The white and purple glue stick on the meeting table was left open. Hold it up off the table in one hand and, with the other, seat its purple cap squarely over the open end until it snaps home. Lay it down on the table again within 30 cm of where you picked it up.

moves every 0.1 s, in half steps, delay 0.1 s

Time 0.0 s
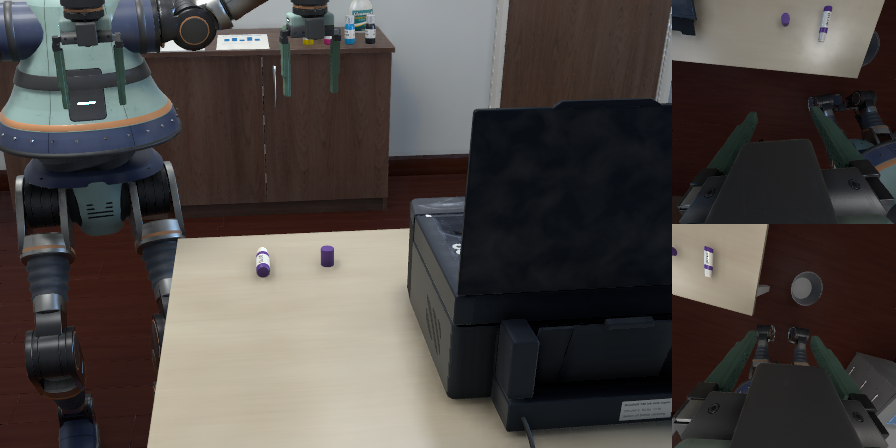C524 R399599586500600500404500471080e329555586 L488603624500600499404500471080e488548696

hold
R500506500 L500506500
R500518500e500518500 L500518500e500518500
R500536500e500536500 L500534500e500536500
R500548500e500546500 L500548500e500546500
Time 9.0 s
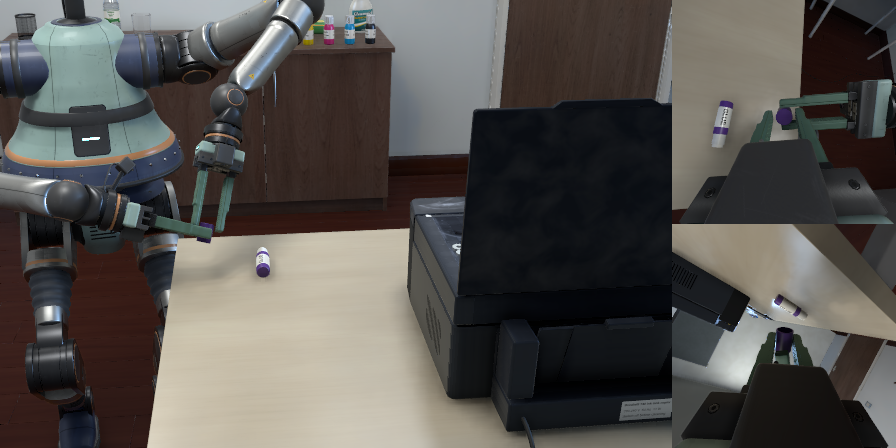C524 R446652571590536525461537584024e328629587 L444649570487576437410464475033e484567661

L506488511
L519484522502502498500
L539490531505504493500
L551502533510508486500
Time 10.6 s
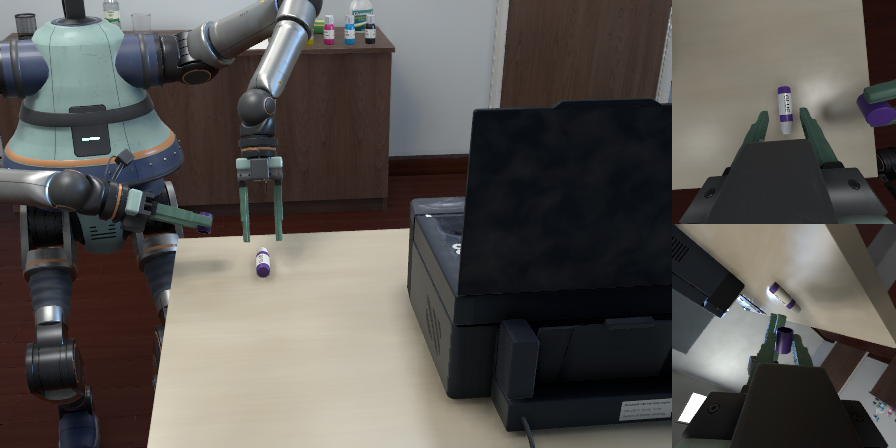C524 R445650577589537527456551574024e325630586 L467659579504591459401500490046e483566661

hold
R501498506496498499500 L497510496
R498496512492496497500 L499522492
R497494523485492496500 L500534488
R496492531481490497500 L500540484500498500490
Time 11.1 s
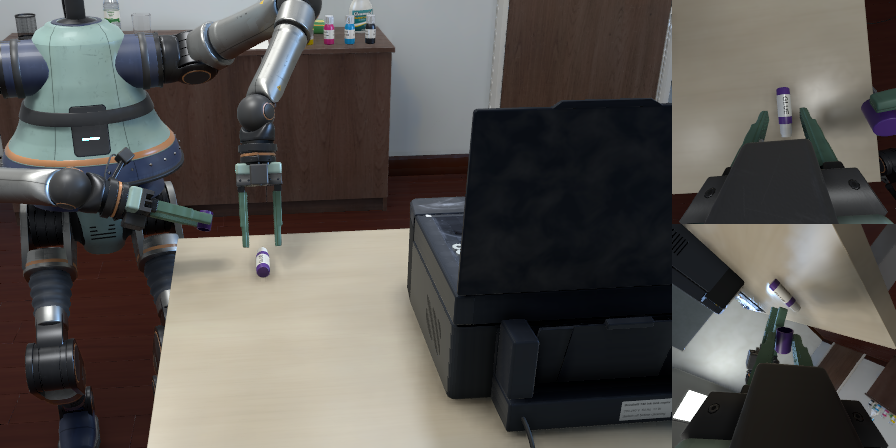C524 R445649580589537527455556570024e324630586 L467663577504591459401500490046e482568658

R496492527481490497500 L500534486e497518476
R496494517488494498500 L501524490e505520489
R499496508494496499500 L499512494498500500500e506514497
R501498504
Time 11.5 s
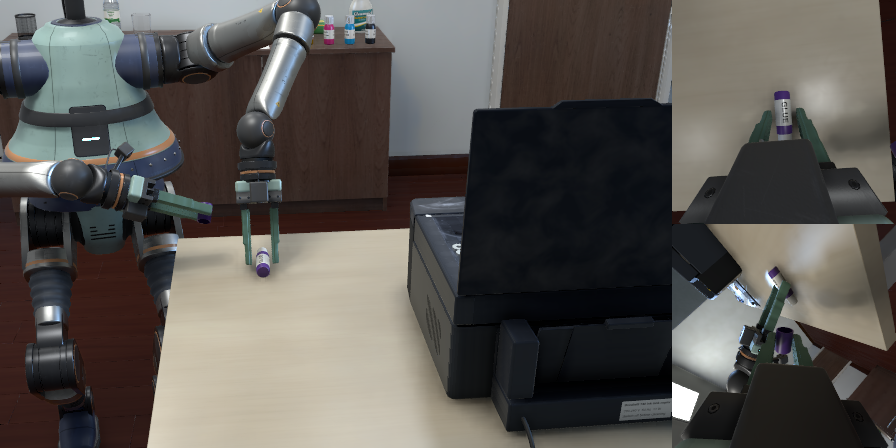C524 R444648584588538528453563561024e322629586 L467669575504591459401500489036e482572654

L500500500
L500500500500500500464
hold
hold
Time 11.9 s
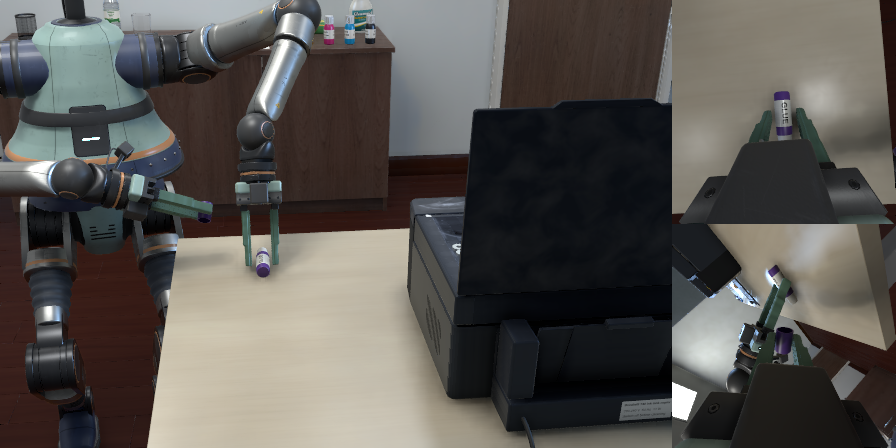C524 R444648584588538528453563561024e322629586 L467669575504591458401500489027e483572654

hold
hold
hold
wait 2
R499498510 L500488500
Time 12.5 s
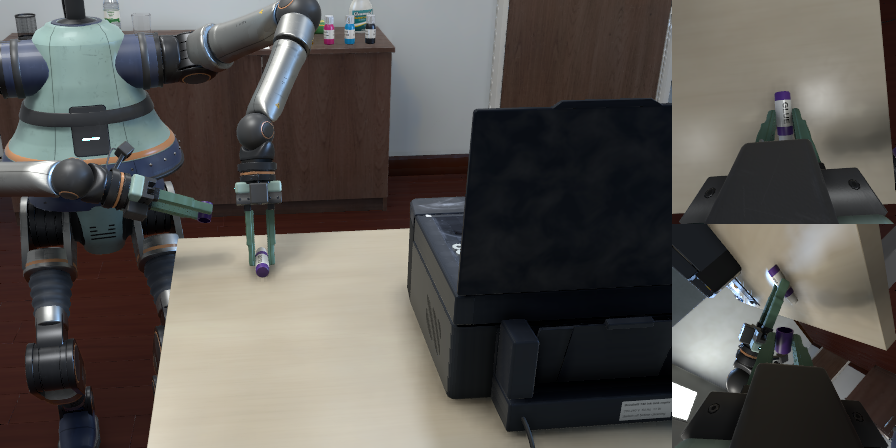C524 R444648584588538528453563561024e322629586 L467669575504591458401500489023e482572654

R497494521e489488493 L496476499
R496492527492496497500 L484464498503498508500
R496492527481492497500 L471458496508494515500
R496492529475488495500 L457456496511492523500
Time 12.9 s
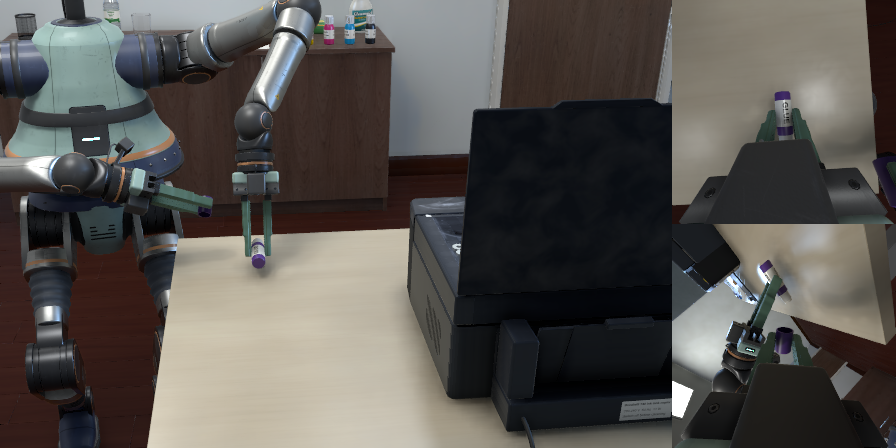C524 R444646589588539528452568555024e320627584 L464662574500592461401495487023e483570656

R496490531475486493500 L445458496512490527500
R496492529477486493500 L437462499514490528500
R497494523479488495500 L437466501514490528500
R498496516483492496500 L443472508512492527500
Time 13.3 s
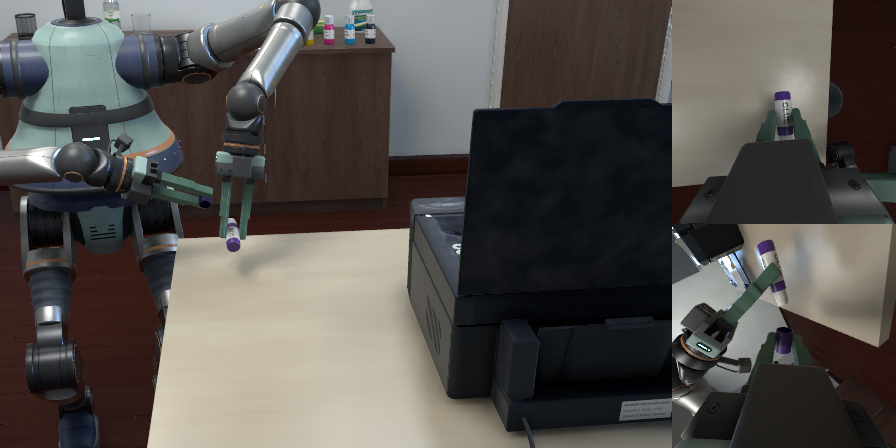C524 R443644595587540530451579538024e320625584 L451653574484594470405477478023e482570655

R498496512490494497500 L454480517509492521500
L470486518508494515500
L484490514505496509500
L493496509503498506500
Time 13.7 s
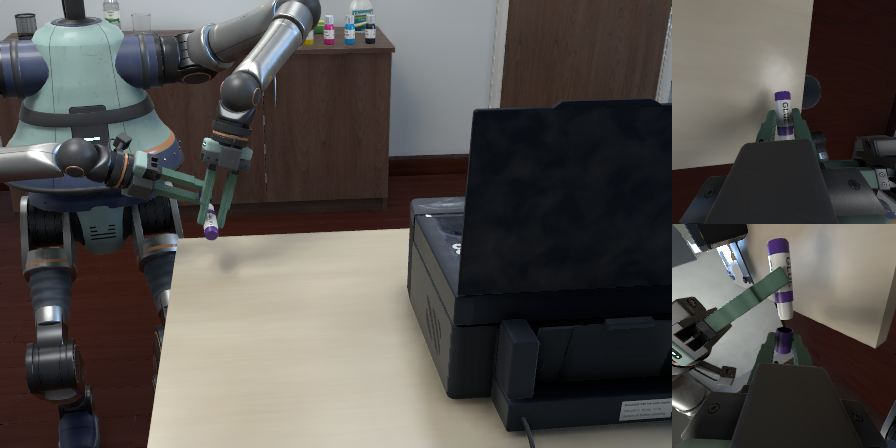C524 R442644597586540530451581533024e319625584 L444649577474593475410467472023e483570656

hold
hold
hold
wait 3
R502504498
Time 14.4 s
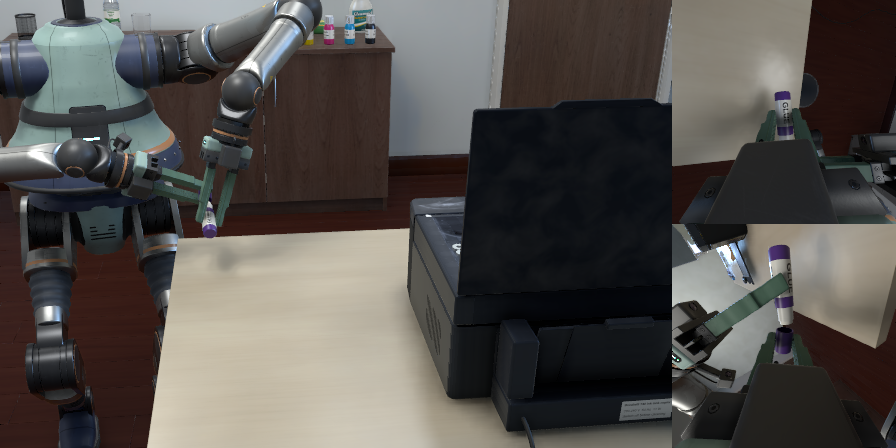C524 R442644597586540530451581533024e319625584 L443649578473593475410467472023e483570656

R503508494
R505506491
R505504489
R503502490
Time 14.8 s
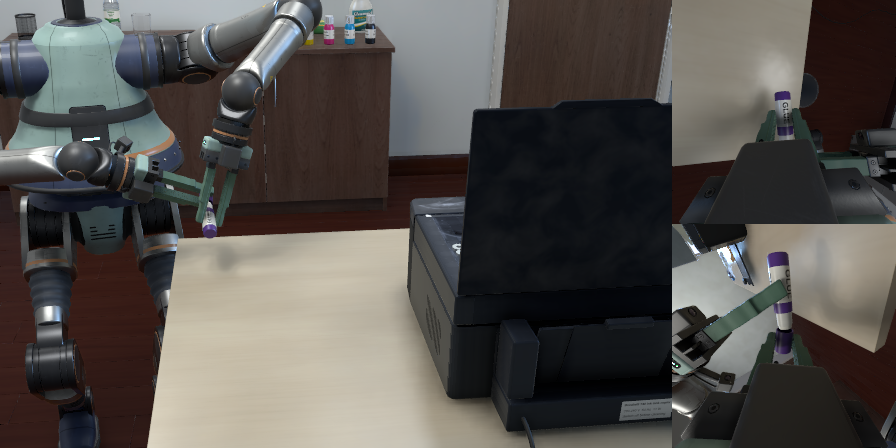C524 R443645595586540530451581533024e320626584 L443649578473593475410467472023e483570656

R501502490
R499504494
R500506498
R498506498498500500500
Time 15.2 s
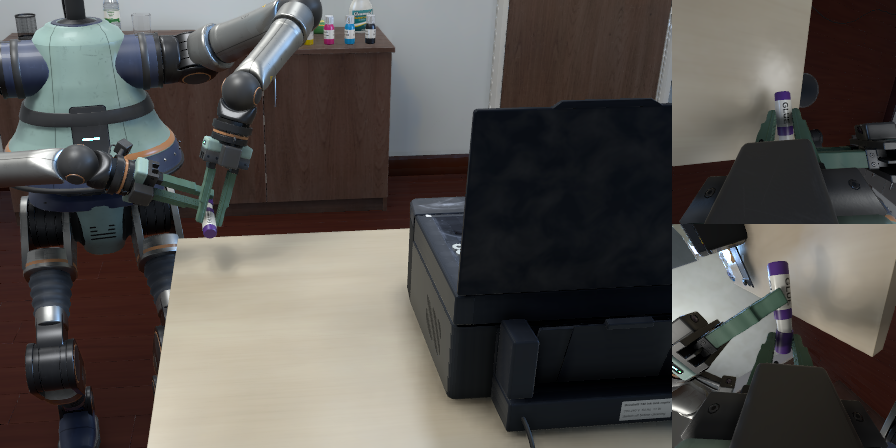C524 R443646594587540530451581533024e321627585 L443649578473593475410467472023e483570656

R498506498
R497506496494498499500
R499506492488494498500
R501506490481492495500
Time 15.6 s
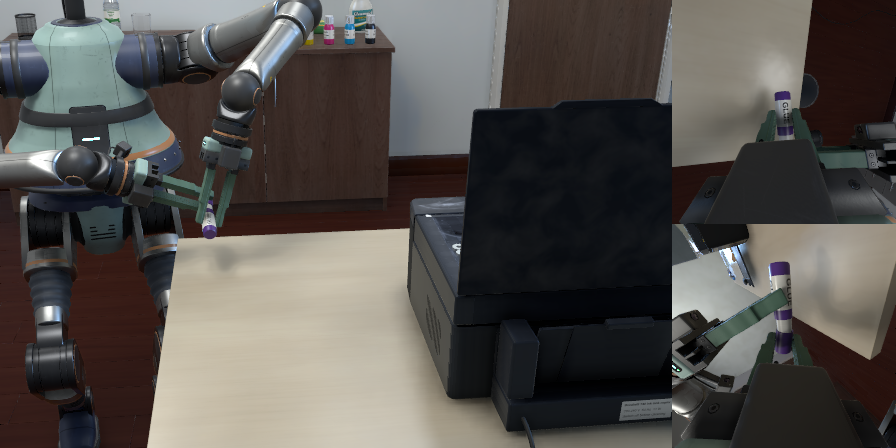C524 R443647593586540530452583527024e321627585 L443650578473593474410466472023e483570656

R502506488481492495500
R503504490483494494500
R503502490487494496500
hold
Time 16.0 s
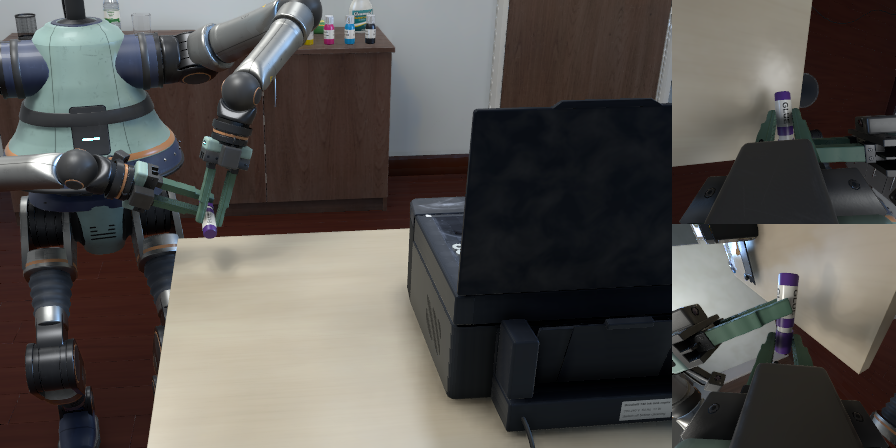C524 R444647591587540530454588514024e322629585 L443649578473593475410467472023e483570656

hold
hold
R499502496500502500500 L498502502
R499502490 L499502506502500500500
R500504484498504500500 L499500508502502502500
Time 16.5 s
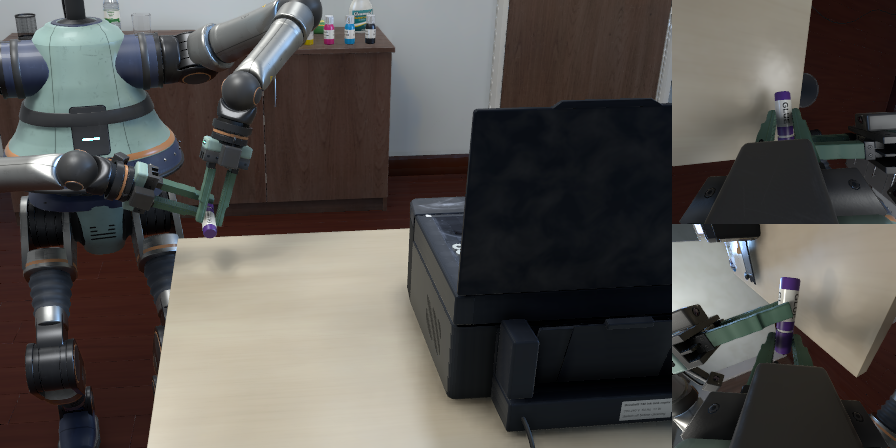C524 R444648590587540529454588514024e322629585 L443650578473593475410467472023e483570656

R499504476 L498500512504502501500
R498506470498506502500 L494502515506502501500
R497506466498508502500 L494502517
R498506468 L495502519508504501500
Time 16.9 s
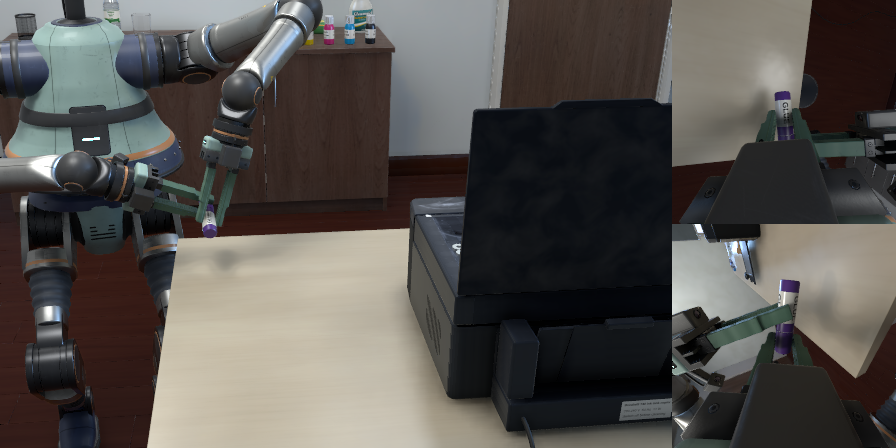C524 R444648590586540530454588514024e322629586 L443649578473593474410466471023e483570656

R498506468
R498506468496510501500
hold
hold
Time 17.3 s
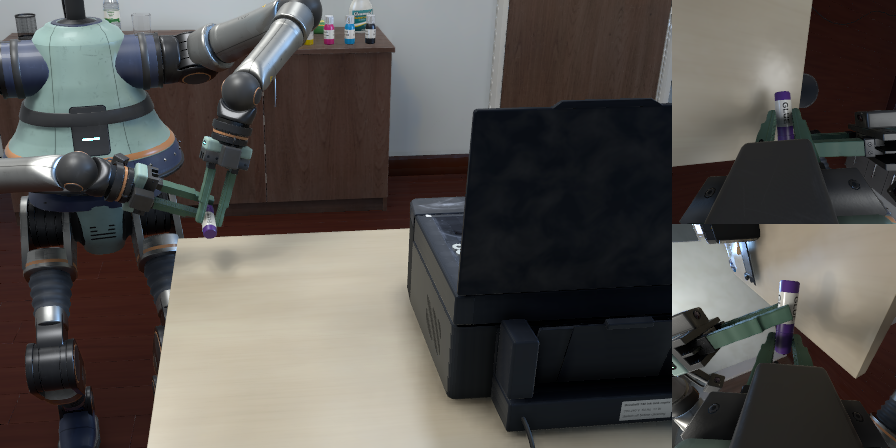C524 R444648590586540530454588514024e322629586 L443649578473593474410466471023e483570656

R498504474496506501500 L496500517506502501500
R499504478 L496500513504502501500
R500502486498504500500 L497502510
R499502494 L499502506502502500500
R500500498500502500500 L500500502500500500500
R500498500500500500500 L500500500
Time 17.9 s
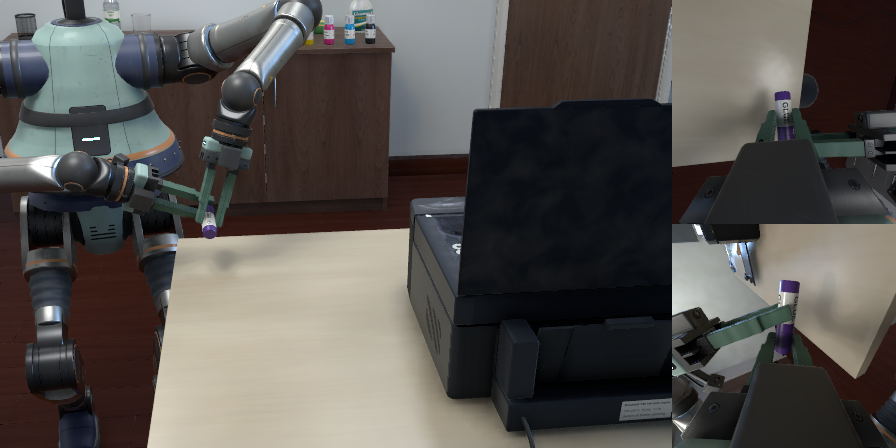C524 R444648590587541529454588514024e322629585 L443650578473593474410466472023e483570657

R500498502 L502500500500500500500
hold
hold
hold
R500500500500500500510
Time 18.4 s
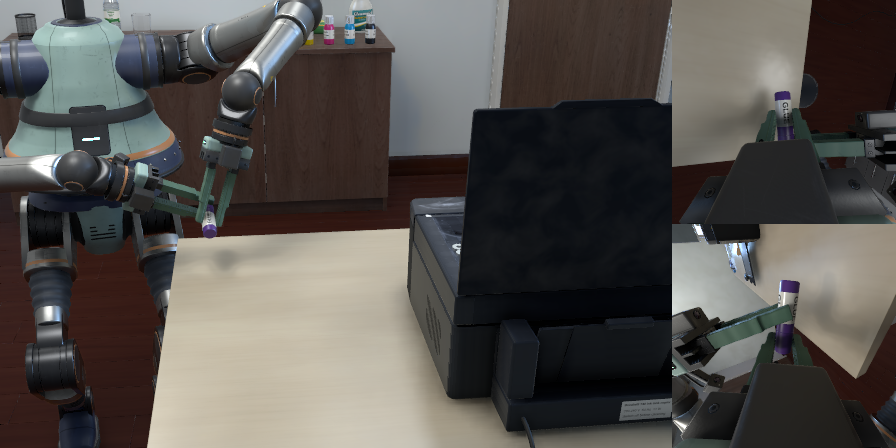C524 R444648590587541529454588514024e322629585 L443649578473593474410466472023e483570657

R500500500500500500508
R500500500 L500500498
hold
R498500500500500500523 L500500500
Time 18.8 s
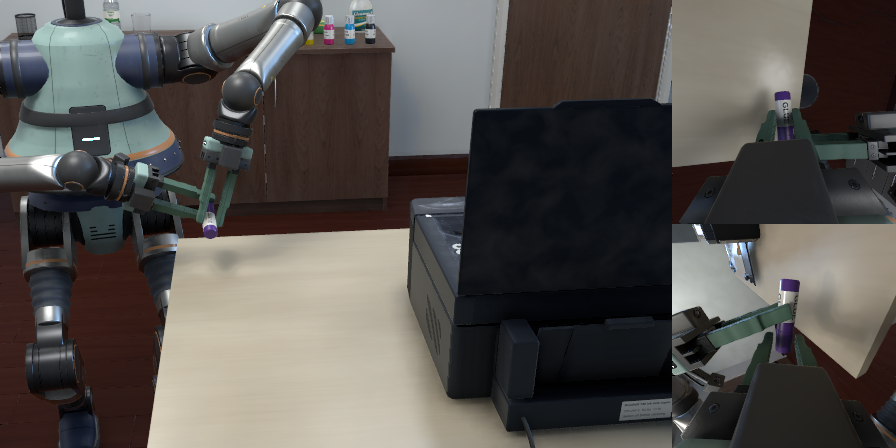C524 R444648590586541529454588514032e322629585 L444650577473593474410466472023e483570656

R492496497 L508504503
R483492494 L521510505
R468484488 L537516505497502494500
R455478484 L549520501494506485500
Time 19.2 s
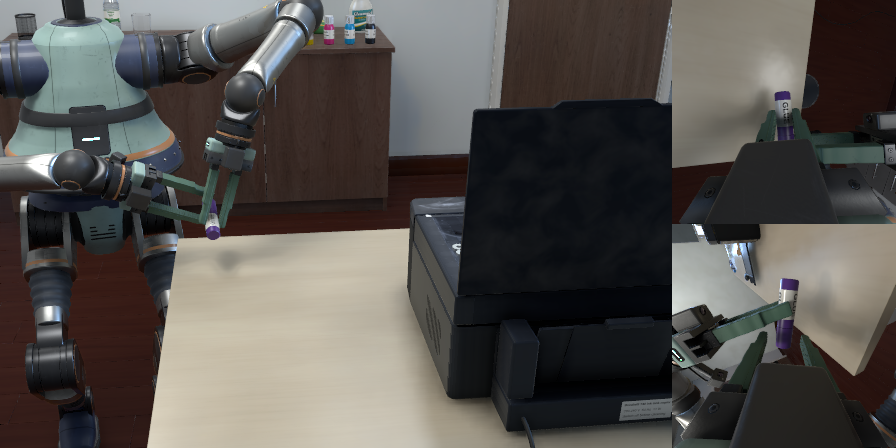C524 R441647589586541529454588514055e318628585 L447651578474593474410466472023e485572658

R449476483 L552522497491508477500
R451478485 L552524493488510473500
R464482487 L551528491486512472500
R477488491 L549530489486512470500
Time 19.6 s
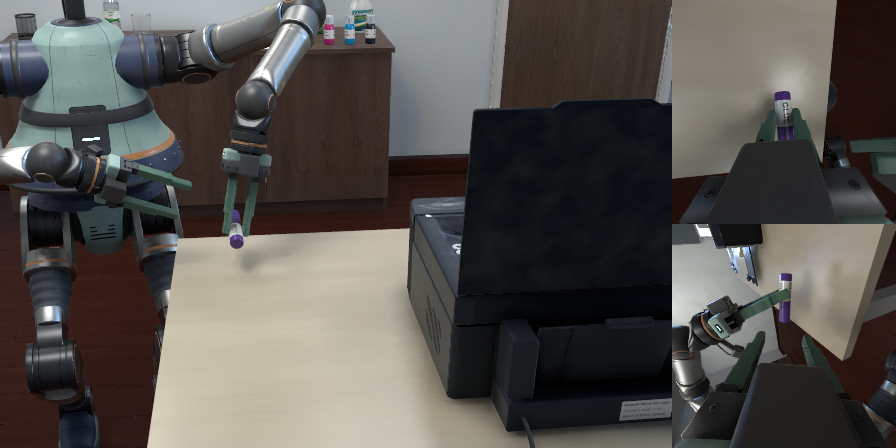C524 R431642585587541529454588514055e309626584 L458656577487594468404480480023e485571659

R490494497 L541532488488510471500
R496498499 L531532490488508475500
L521532493492506483500
L514532496497504490500
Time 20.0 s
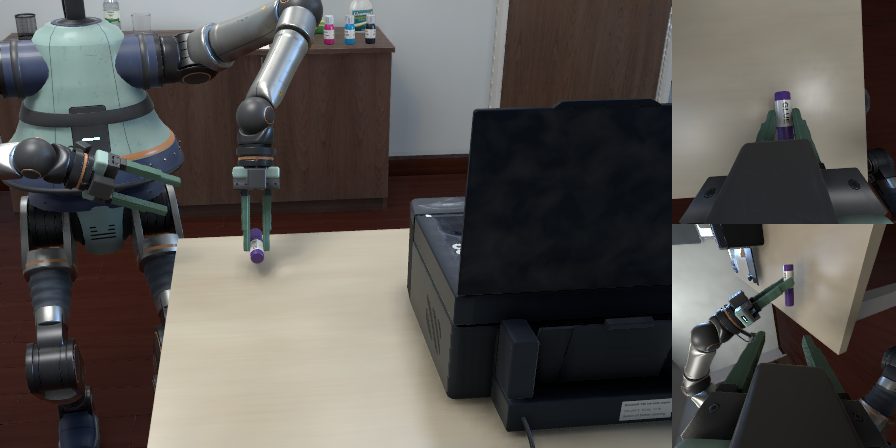C524 R429640585586541529454588514055e308626584 L466664575503591460401498488023e483570656

L508526499
L504518499
L502508500
hold
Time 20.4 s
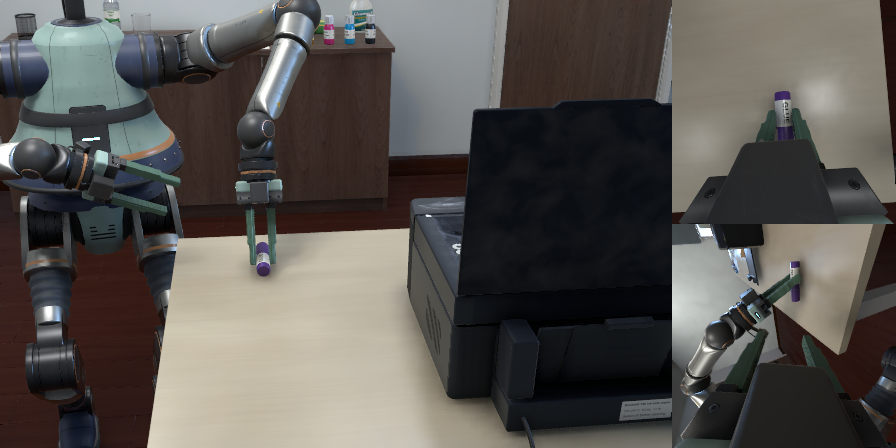C524 R429640585586541529454588514055e308626584 L467668574505591459401500490023e482572654

hold
L498502502498500500510
L497500505498500500533
L497492506
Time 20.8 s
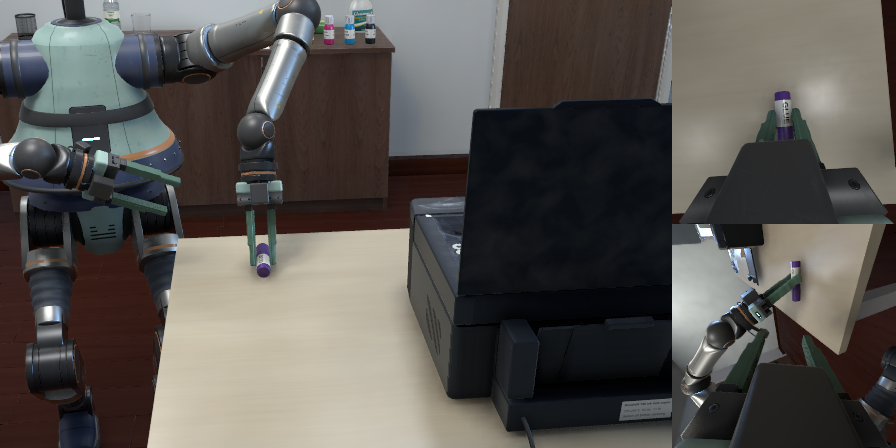C524 R429640585586541529454588514055e308626584 L467669575505591458401500490029e482571654

L499480510
L499462518
L497446525
L496440527
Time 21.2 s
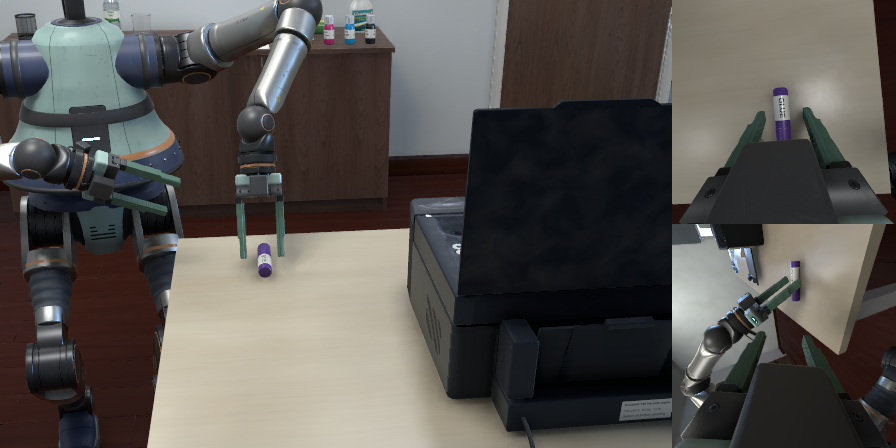C524 R429641585586541529454588514055e308626584 L467663578505591458401500490056e484568661

L496442527
L497456521
L498472512
L499488506
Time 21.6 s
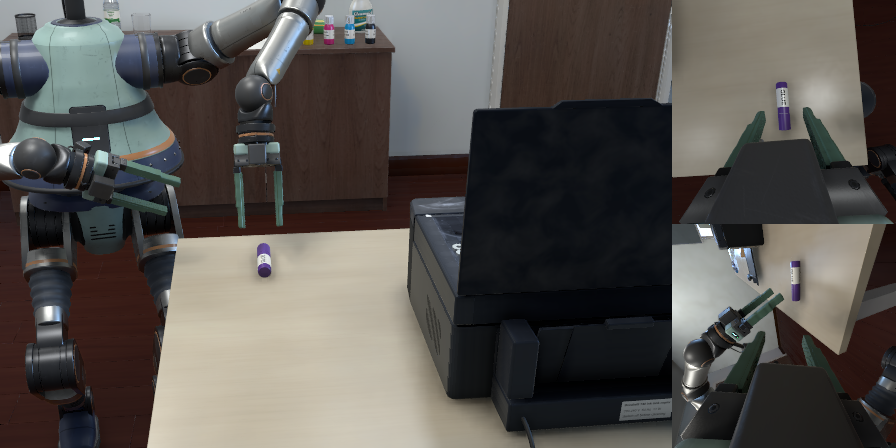C524 R429640585586541529454588514055e308626584 L466651583505591458401500490056e485564668

hold
L500500500
hold
hold
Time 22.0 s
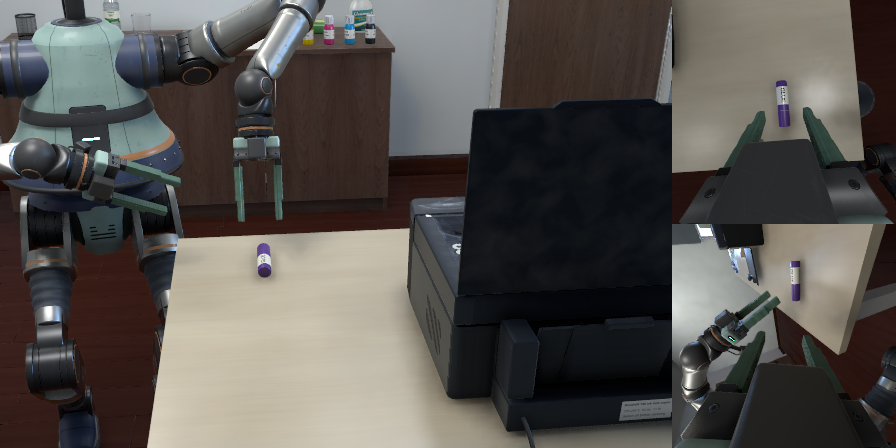C524 R429640585586541529454588514055e308626584 L466651583505591458401500490056e485564669

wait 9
L500500500500500502500
hold
hold
hold
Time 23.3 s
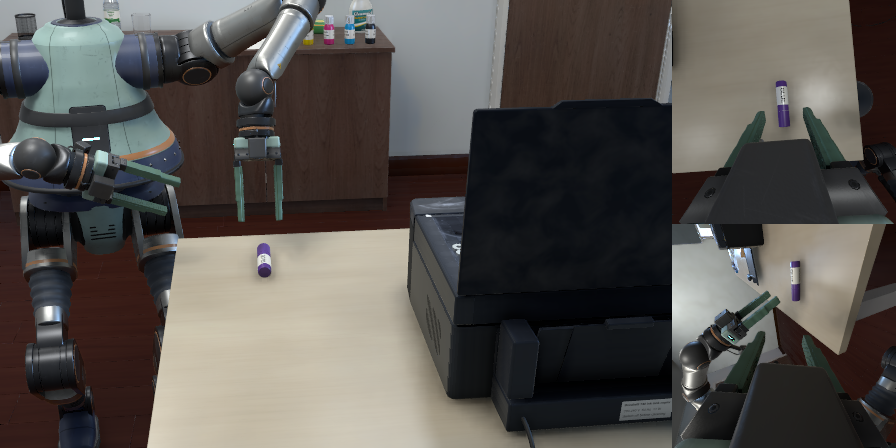C524 R429640585586541529454588514055e308626584 L466651583504591458401500490056e485565669

done
